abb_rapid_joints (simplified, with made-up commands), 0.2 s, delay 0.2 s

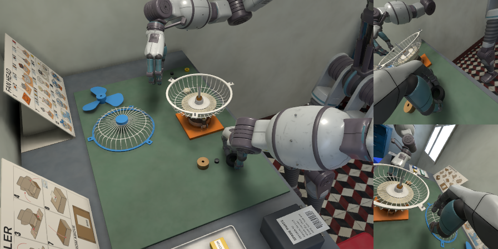R joints 31 42 -13 101 76 -70 -38, 657 -270 159, 10 18 -98, 55 81 20, 28, tips 21 34 153, 33 82 154, 9 83 154. L joints 90 46 -115 103 112 -35 -64, 529 103 29, 0 0 -100, 16 99 0, 42, tips 21 -27 153, 33 -89 154, 9 -89 154. Torso joints 549. Base. Camera 943 701 844, -28 -68 -68, -92 40 -2
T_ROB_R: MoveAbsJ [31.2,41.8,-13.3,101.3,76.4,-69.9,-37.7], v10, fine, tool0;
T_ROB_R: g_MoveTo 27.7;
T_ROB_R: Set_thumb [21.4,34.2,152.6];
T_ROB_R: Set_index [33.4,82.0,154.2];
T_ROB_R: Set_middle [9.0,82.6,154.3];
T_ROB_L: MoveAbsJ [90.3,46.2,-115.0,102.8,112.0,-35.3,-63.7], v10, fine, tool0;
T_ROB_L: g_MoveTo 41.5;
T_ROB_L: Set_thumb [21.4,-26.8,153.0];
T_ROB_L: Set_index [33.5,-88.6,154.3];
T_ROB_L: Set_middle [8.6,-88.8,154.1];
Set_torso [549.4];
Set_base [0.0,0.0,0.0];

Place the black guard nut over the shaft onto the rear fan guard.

T_ROB_R: MoveAbsJ [31.1,41.8,-13.3,101.3,76.4,-69.8,-37.8], v10, fine, tool0;
T_ROB_R: g_MoveTo 28.3;
T_ROB_R: Set_thumb [21.6,34.7,152.7];
T_ROB_R: Set_index [33.5,81.9,154.2];
T_ROB_R: Set_middle [8.7,82.9,154.1];
T_ROB_L: MoveAbsJ [93.6,47.6,-114.9,105.7,111.7,-36.7,-60.4], v200, fine, tool0;
T_ROB_L: g_MoveTo 26.7;
T_ROB_L: Set_thumb [22.4,-44.2,149.1];
T_ROB_L: Set_index [32.6,-80.2,152.4];
T_ROB_L: Set_middle [8.2,-80.2,151.4];
Set_base [0.0,0.1,0.0];
